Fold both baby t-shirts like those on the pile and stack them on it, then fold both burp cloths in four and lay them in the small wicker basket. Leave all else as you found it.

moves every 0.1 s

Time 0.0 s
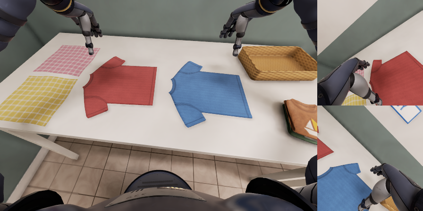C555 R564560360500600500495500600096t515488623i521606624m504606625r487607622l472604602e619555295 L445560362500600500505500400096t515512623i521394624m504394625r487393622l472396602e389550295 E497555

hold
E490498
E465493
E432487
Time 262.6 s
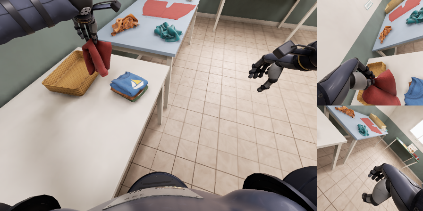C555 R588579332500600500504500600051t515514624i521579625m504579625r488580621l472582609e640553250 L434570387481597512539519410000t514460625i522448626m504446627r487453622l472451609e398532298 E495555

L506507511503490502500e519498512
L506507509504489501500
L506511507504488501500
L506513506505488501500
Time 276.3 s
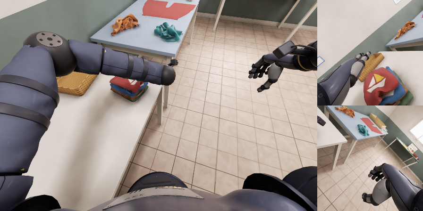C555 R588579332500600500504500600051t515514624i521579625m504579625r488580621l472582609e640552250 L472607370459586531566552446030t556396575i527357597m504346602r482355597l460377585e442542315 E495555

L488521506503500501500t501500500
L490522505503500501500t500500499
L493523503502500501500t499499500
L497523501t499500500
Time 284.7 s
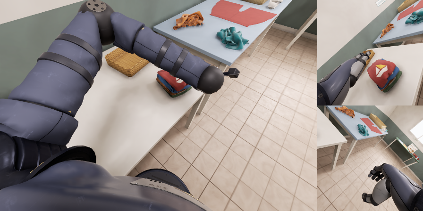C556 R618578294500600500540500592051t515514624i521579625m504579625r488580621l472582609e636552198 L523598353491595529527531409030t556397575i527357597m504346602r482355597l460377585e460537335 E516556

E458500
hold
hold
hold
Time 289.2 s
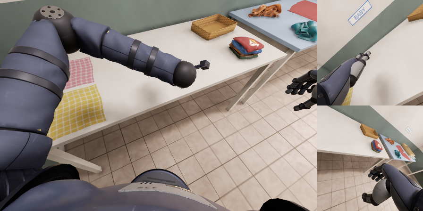C556 R608578310500600500526500596051t515514624i521579625m504579625r488580621l472582609e640552215 L505599355487595528540531414030t556397575i527357597m504346602r482355597l460377585e448537329 E508556

B500500578
R499500500 B500500579
B500500580
B500500581
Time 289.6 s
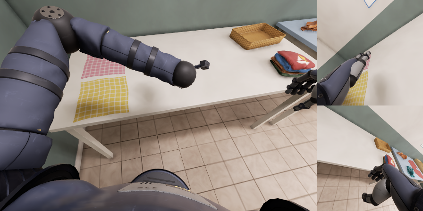C556 R608579310500600500526500596051t515514624i521579625m504579625r488580621l472582609e640552214 L505599355487595528540531414030t556397575i527357597m504346602r482355597l460377585e448537329 E508556

B500500580
B500500577
B500500574
B500500571
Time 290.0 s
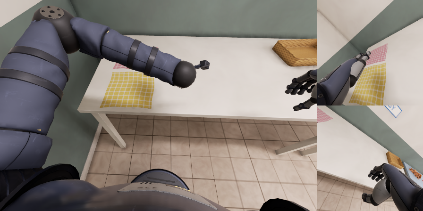C556 R608579310500600500526500596051t515514624i521579625m504579625r488580621l472582609e640552215 L505599355487595528540531414030t556397575i527357597m504346602r482355597l460377585e448537329 E508556

B500500567
B500500561
B500500555
B500500548
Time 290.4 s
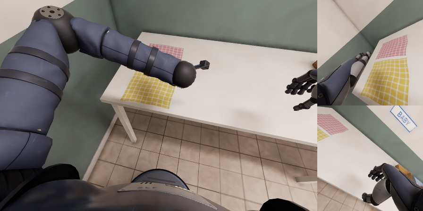C556 R608578310500600500526500596051t515514624i521579625m504579625r488580621l472582609e640552216 L505599355487595528540531414030t556397575i527357597m504346602r482355597l460377585e447537328 E508556

R501500499 B500500541
B500500533
L501500499 B500500524
B500500516
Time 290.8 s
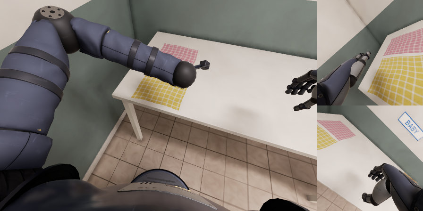C556 R608578310500600500526500596051t515514624i521579625m504579625r488580621l472582609e640552218 L505599354487595528540531414030t556397575i527357597m504346602r482355597l460377585e446537328 E508556

R501500498 L502499500 B500500508
hold
hold
R500499500
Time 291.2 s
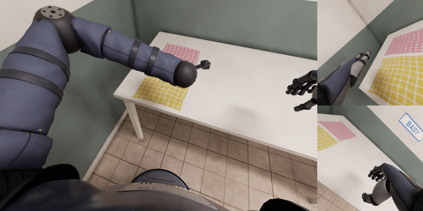C556 R608578310500600500526500596051t515514624i521579625m504579625r488580621l472582609e640552218 L505598355487595528540531414030t556397575i527357597m504346602r482355597l460377585e445537328 E508556

hold
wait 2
Lt505503501i500503503m500501501
Lt520524515i498510511m500509509r501503504
Lt519553533i496523520m500521516r502513513l503504505
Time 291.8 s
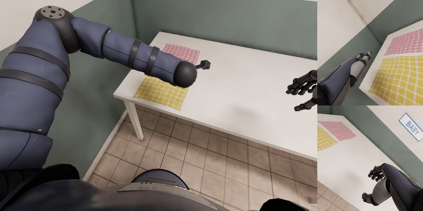C556 R608578310500600500526500596051t515514624i521579625m504579625r488580621l472582609e640552218 L505598355487595528540531414033t564402578i526360601m504349604r483356598l460377585e445537328 E508556

Lt492580545i495532523m500530518r504524518l506510511
Lt447590536m500531514r504529518l510515514
Lt447565517i498516508m500522508r503517509l508511510
Lt464536501m500516503r501514506
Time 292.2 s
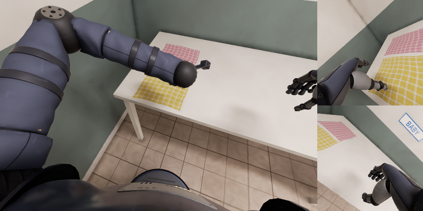C556 R608578310500600500526500596051t515514624i521579625m504579625r488580621l472582609e640552218 L505598355487595528540531414095t533498626i521393624m504385624r487385619l470391599e445537328 E508556

Lt488515497l502505503
Rt500502500i500498500m500498500r500499500l500497500 Lt491501499i500502500m500506500r500508502l501503502
R497501504t500506500i500490500m500490500r500490500l500493500 L499500504500501500500t493487500i500510501m500511500r500512500l501507504
R492503510i500493500m500495500 L498500509499503499500t495487501i500513501m500513500r500512500l501511505
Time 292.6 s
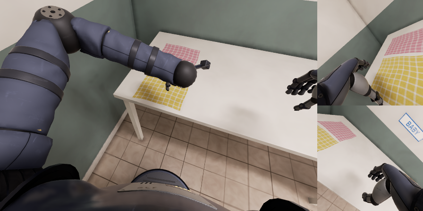C556 R607579311500600500526500596046t515516624i521576625m504576625r487577621l472579609e640551219 L505598355487595528540531414096t516508624i521398625m504397625r487397622l472400604e445537328 E508556

R488505516500501500500i500495500m500495500r500495500l500493500 L496500513498505499500t499489500i500514500m500512500r500512500l501510504
R486507520t500504500i500497500m500497500r500498500 L495500516498506499500i500512500m500512500r500512500l501510503
R484508523500501500500 L495501519498507499500t500498498i500512500m500512500r500512500l500512501
R482509525t500504500 L494502521497508499500t500497498i500513500m500512500r500512500l500513500
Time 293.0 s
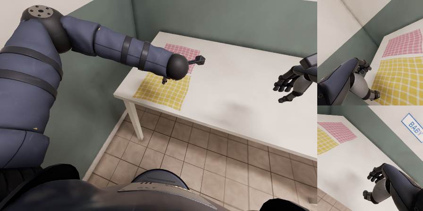C556 R602581319500600500528500596034t515521624i521570625m504570625r488570621l472572609e641545229 L503599362491596526532528409067t515496625i521416625m504414625r487413622l473414609e439537327 E508556

R480510528500501500500t500502500i500498500 L494502523497508499500t500489500i500512500m500512500r500512500l500511500
R478512531t500499500i500499500 L494503525497509499500t500487500i500511500m500512500r500512500l500505500e482498497
R477513533501501500500t500502500i500498500m500499500 L493504527497510499500t500488500i500505500m499506500r500505500l500505500e483499497
R476514534501502500500t500501500i500501500m500499500 L493505528496510499500t500489500i500503500m499505500r500505500e483502497
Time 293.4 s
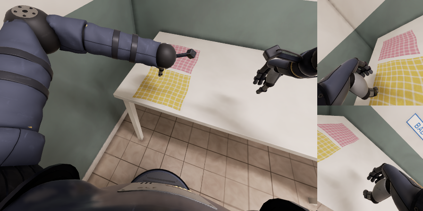C556 R592587333500600500529500596031t515522624i521568625m504569625r488570621l472572609e638537247 L501600373495597522520522405041t515484624i521429625m504428625r487427622l473425609e431537326 E508556

R475516536t500502500m499500500 L494506527496510499500t500497500i500503500m500501500r500503500
R474518538500502500500m500501500e480489548 L494507528496510499500t500501500i500501500r500501500
R473518538 L494507529496510499500t500499500i500501500m500501500r500502500
R473519538501501500500 L493508529497510499500t501486497i500506498m500504499r500501500
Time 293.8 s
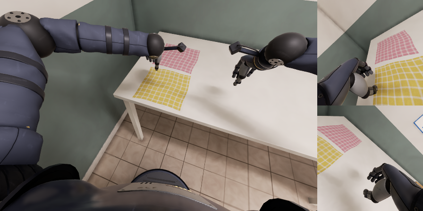C556 R581594349500600499532501595030t515524624i521569625m504570625r488570621l472572609e629533269 L498603385499599515505515401036t515480624i521431625m504429625r487429622l473428609e426539325 E508556

R473520538501501500500 L494509528497511499500t500495500i500499500m500502500
R474520538501502500500 L495509527496510499500t500493499i500503500m500502500
R475521537 L495511526496509500500t499504501i500496501m500499500e505506502
R475521537501501500500 L495513524497510500500
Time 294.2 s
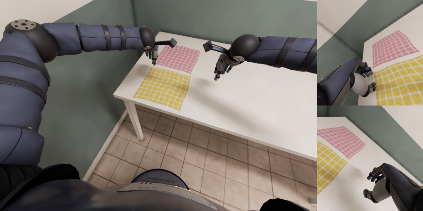C556 R569604366500600499534501594031t515524624i521569625m504570625r488570621l472572609e616536287 L496608397501600509489509401025t515472623i521433625m504432625r487430622l473428609e426543326 E508556

R476521535501501500500 L496513523498509500500m500499500
R477521533 L496515522498508500500
R478521532501501500500 L497517520498508501500
R480521530 L497519518498507501500
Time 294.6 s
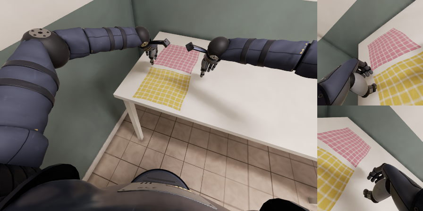C556 R558614381500600500535500594031t515524624i521569625m504570625r488570621l472572609e602542300 L494615407501600505476505403030t515475624i521430625m504431625r487430622l473428609e431549327 E508556

R482520527500501500500 L498518516498506500500
R484519524 L498517515498505500500
R486516521501501500500 L498516513499505501500
R488515519 L499515511499505501500
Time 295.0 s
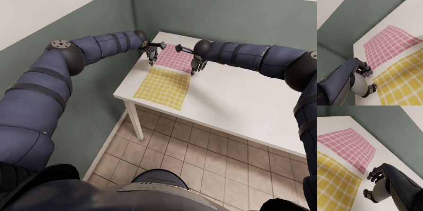C556 R550622392500600499536501593031t515524624i521569625m504570625r488570621l472572609e588550307 L493623414501600501468502405030t515475624i521430625m504431625r487430622l473428609e438556328 E508556

R490513516 L499512509499504501500
R492511513 L499510508499503500500
R495506508 L499506505
R498502503
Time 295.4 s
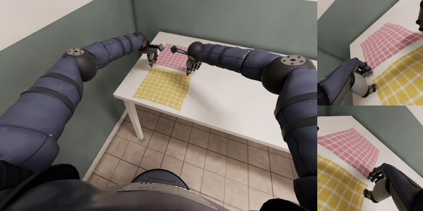C556 R547627398500600500536501593031t515524624i521569625m504570625r488570621l472572609e580555310 L493627417501600499463500407030t515475624i521430625m504431625r487430622l473428609e444562327 E508556

hold
hold
R501500500500501500500
R500500500
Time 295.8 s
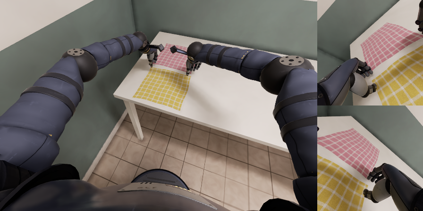C556 R547627398500600500537500593031t515524624i521569625m504570625r488570621l472572609e579555310 L493627417501600500463500407030t515475624i521430625m504431625r487430622l473428609e443562328 E508556

hold
L499500500
hold
L499500500
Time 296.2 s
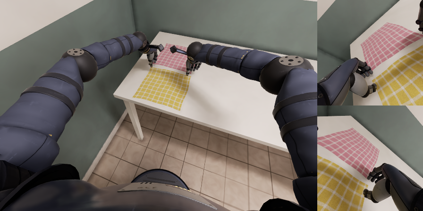C556 R546627398500600500537500593031t515524624i521569625m504570625r488570621l472572609e579555310 L492627417501600500463500407030t515475624i521430625m504431625r487430622l473428609e443562328 E508556

hold
hold
R500502500 L500502500
R500504500 L500504500
R500507500 L500506500
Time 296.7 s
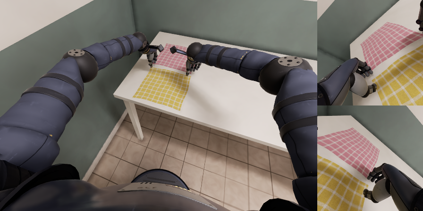C556 R546628398500600500537500593031t515524624i521569625m504570625r488570621l472572609e579555310 L492628417501600500463500407030t515475624i521430625m504431625r487430622l473428609e444562328 E508556

R499508500 L500508500
R499509500 L501510500
R499510500 L501510500
R499510500 L501509500
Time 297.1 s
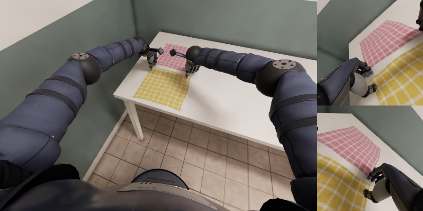C556 R546632398500600500537500593031t515524624i521569625m504570625r488570621l472572609e578558310 L492632418501600500463500407030t515475624i521430625m504431625r487430622l473428609e446565327 E508556

R499509500 L500509500
R499507500 L499507500
R500505500 L500505500
hold
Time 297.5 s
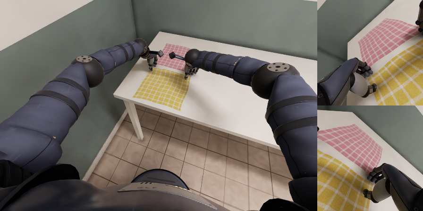C556 R546635399500600500537500593030t515524624i521569625m504570625r488570621l472572609e577560310 L492635418501600500463500407030t515475624i521430625m504431625r487430622l473428609e447567327 E508556

hold
R500501500
hold
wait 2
R500501499t500504500i500495500m500495500r500496500l500494500 L500501499t500496500i500505500m500504500r500505500l500505500
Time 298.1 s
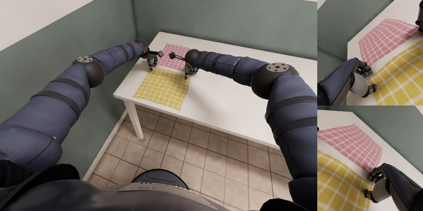C556 R546636399500600500537500593030t515524624i521569625m504570625r488570621l472572609e576560310 L493635418501600500463500407030t515475624i521431625m504431625r487430622l473428609e447567327 E508556

R499501498 L499501498
R499501497t500504500i500494500m500495500r500495500 L499501497i500505500m500504500r500505500l500505500
R499501498t500504500i500494500m500495500r500496500l501495500 L499501498t500497500i500505500m500504500r500505500l500505500
R499501498t500503500i500494500m500495500r500496500 L498501498t501497500i500505500m500504500r500505500l500505500
